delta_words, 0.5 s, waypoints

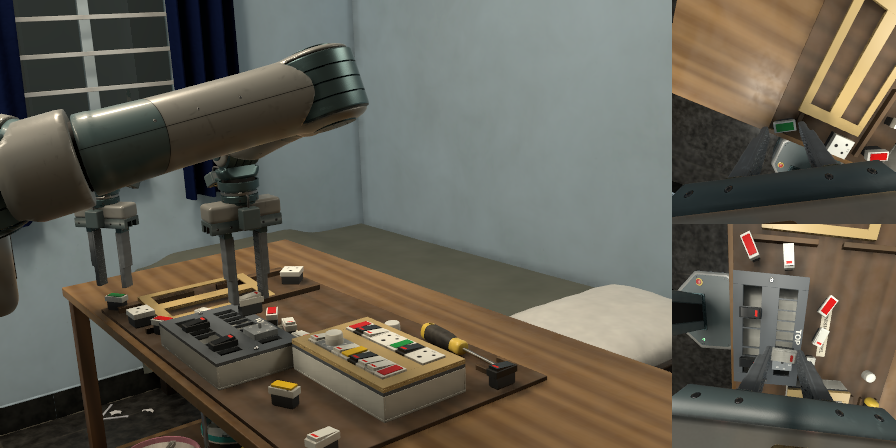R -177 426 1320, 0 100 -1, 87 0 50, 44. L -496 472 1607, 0 100 -1, 92 -1 -40, 55. Base. Camera 544, -1 23 97, 100 6 0

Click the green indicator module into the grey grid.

R left 1 down 2 away 2 ccw 3 close 9 L right 1 up 1 near 1 tipaway 0 B500500500
